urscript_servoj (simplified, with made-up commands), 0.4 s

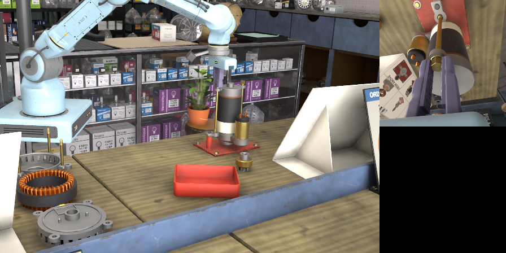R joints 21 44 19 71 -37 79 -54, 666 -115 225, 0 0 -100, -51 86 0, 12. Torso joints 582. Base. Camera 615 -1600 527, -2 96 -29, 100 3 3
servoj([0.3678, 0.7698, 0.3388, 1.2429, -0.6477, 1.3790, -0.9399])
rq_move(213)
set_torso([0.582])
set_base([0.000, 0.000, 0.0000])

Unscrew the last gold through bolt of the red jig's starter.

servoj([0.4661, 0.7900, 0.5123, 1.2639, -0.7854, 1.3979, -1.7286])
rq_move(255)
